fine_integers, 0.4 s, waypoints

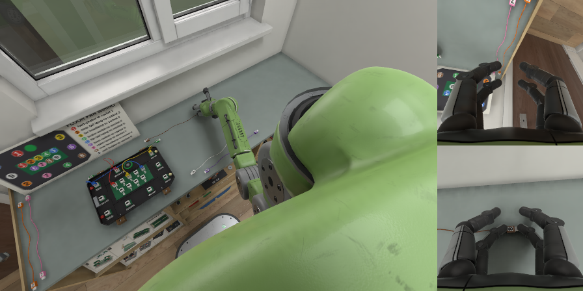R 633 -336 30, 76 4 -65, -1 -100 -7, 30, tips 18 -23 147, 18 23 147, -18 21 149, -18 -13 148. L 426 495 147, 48 13 -87, -27 96 -1, 30, tips 18 23 147, 18 -23 146, -18 -23 147, -18 23 147. Base. Camera 84 -38 726, 39 -29 -87, -60 -80 0
63276,-33572,3033,-27989,519,-12967,3014,1837,-2274,14666,1842,2340,14676,-1842,2089,14939,-1842,-1287,14848,42598,49522,14693,-3596,25978,887,2966,1842,2284,14681,1842,-2282,14646,-1842,-2298,14677,-1842,2289,14659,0,0,0

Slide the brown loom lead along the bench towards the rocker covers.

62952,-38909,2867,-28081,546,-13081,2960,1837,-2285,14654,1842,2284,14602,-1942,1469,14811,-1842,-407,14544,42622,49489,14699,-3599,25983,888,2897,1842,2294,14682,1842,-2260,14655,-1842,-2313,14683,-1842,2298,14653,-9,-68,-2
